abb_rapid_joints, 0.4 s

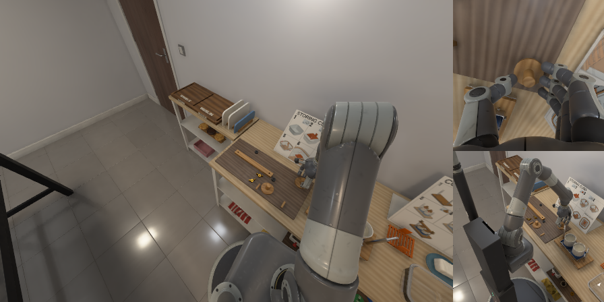R joints -27 41 -26 108 17 43 -34, 578 52 60, 0 0 -100, 99 11 0, 44, tips 0 -35 176, 30 32 178, 0 33 178, -30 33 178. Torso joints 834. Base. Camera 3 198 836, 51 34 -79, 55 -83 0
MoveAbsJ [-26.8,40.9,-26.1,108.2,17.0,43.4,-34.4], vmax, fine, tool0;
g_MoveTo 44.0;
Set_thumb [0.0,-34.7,175.7];
Set_index [30.3,32.4,178.1];
Set_middle [0.0,32.5,178.4];
Set_ring [-30.3,32.5,178.1];
Set_torso [834.0];
Set_base [0.0,0.0,0.0];

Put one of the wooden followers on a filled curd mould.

MoveAbsJ [-26.8,40.8,-26.1,108.3,17.1,43.2,-34.4], vmax, fine, tool0;
g_MoveTo 18.9;
Set_thumb [0.0,-22.1,175.8];
Set_index [30.3,19.6,178.1];
Set_middle [0.0,18.7,178.4];
Set_ring [-30.3,19.8,178.1];
Set_base [0.1,0.0,0.0];
